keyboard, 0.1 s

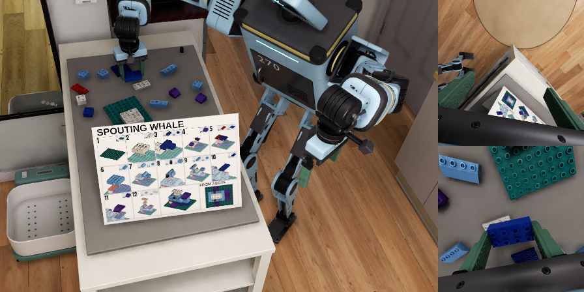R -245 1201 1421, 1 100 2, -92 1 -39, 62. L 296 915 766, 0 100 0, -70 0 -71, 110. Base. Camera 1296, 4 74 67, 100 -6 0

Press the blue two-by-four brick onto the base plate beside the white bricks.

R> a2 s22 q1 x10
